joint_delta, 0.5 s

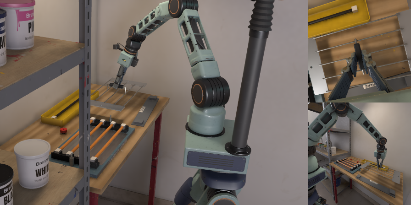R joints 59 38 9 88 10 40 -49, 456 -453 102, 32 -6 -95, -18 -98 0, 15. Torso joints 386. Base. Camera 124 1335 795, 7 -92 -39, -99 -11 7

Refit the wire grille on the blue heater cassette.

R428368506686506429577485 B500500500
